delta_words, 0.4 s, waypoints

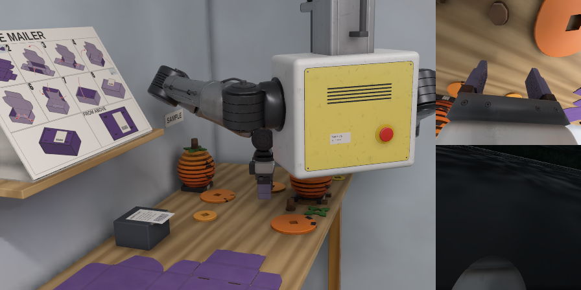R 382 579 1851, 0 100 0, 100 0 -4, 52. L 125 520 1471, 0 100 0, -17 0 -99, 74. Base. Camera 592, -1 24 97, 100 5 0

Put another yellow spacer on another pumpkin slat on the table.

R left 1 up 15 near 4 close 6 B500500500
